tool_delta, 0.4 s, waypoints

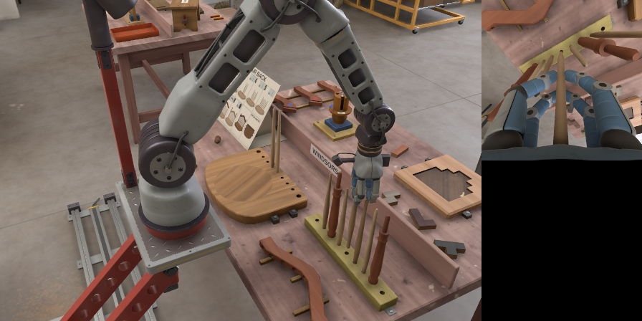R 316 763 912, 4 100 0, 2 0 100, 7, tips 18 -12 146, 18 11 146, -18 4 146, -18 -7 146. Base. Camera 1012, -1 57 82, 100 2 0

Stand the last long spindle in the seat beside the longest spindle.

R539512432500501503493t500513493i500479489m500479487r500521489 B500500500
